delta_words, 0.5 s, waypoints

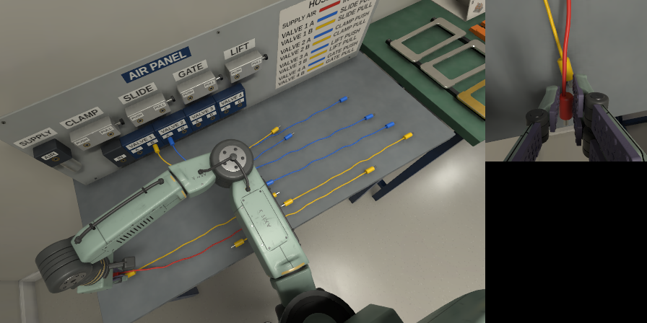R -395 690 16, -15 99 -4, 21 -1 -98, 13. Base. Camera 753, -7 89 44, 100 8 0

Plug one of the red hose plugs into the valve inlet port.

R right 1 up 43 away 137 tipaway 1 cw 42 tipright 2 close 13 B500500500
